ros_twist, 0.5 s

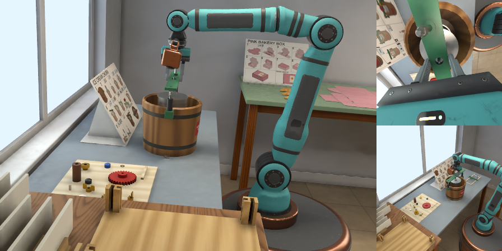R 501 40 295, 0 0 -100, -99 -14 0, 44. Base. Camera 168 1664 645, 15 -94 -31, -98 -18 8

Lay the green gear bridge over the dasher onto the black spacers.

twist: {linear: {x: 0.003, y: 0.000, z: -0.038}, angular: {x: 0.00, y: 0.00, z: 0.00}}
gripper: {position: 0.034}
cmd_vel: {linear: {x: 0.000, y: 0.000}, angular: {z: 0.000}}
